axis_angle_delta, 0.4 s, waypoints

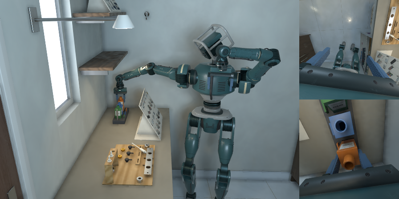R -66 -792 923, 0 0 -100, 28 -96 0, 49. L 411 68 1261, 0 0 -100, 0 -100 0, 110. Base. Camera 1829 144 1683, -89 -31 -34, -33 94 -1

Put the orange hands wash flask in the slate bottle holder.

right position: 0.1 0.0 -1.1; gripper: 4.0
base: 0.0 0.0 0.0
